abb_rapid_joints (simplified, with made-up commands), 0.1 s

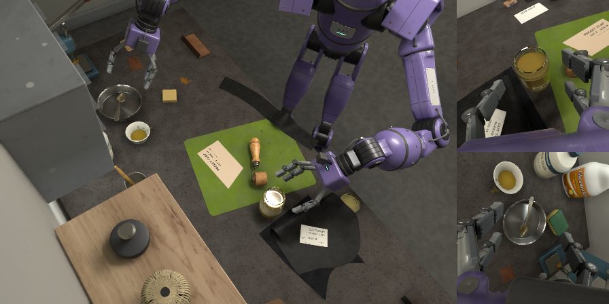R joints 34 100 3 92 81 -74 -13, 609 -559 189, 45 -21 -87, 36 -85 39, 103. L joints 70 47 -24 96 -112 61 -9, 730 35 97, 49 -62 -61, -78 -63 0, 100. Torso joints 422. Camera 1301 -9 1148, -50 -14 -85, -39 92 8
T_ROB_R: MoveAbsJ [33.6,100.2,3.4,92.4,80.6,-74.4,-13.0], v10, fine, tool0;
T_ROB_R: g_MoveTo 102.9;
T_ROB_L: MoveAbsJ [69.9,46.9,-23.9,95.8,-112.5,61.4,-8.7], v10, fine, tool0;
T_ROB_L: g_MoveTo 100.0;
Set_torso [421.7];

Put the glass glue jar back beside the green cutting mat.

T_ROB_R: MoveAbsJ [33.6,100.3,3.5,92.4,80.6,-74.4,-13.0], v10, fine, tool0;
T_ROB_L: MoveAbsJ [70.3,50.4,-20.4,99.8,-109.3,65.6,-7.0], v300, fine, tool0;
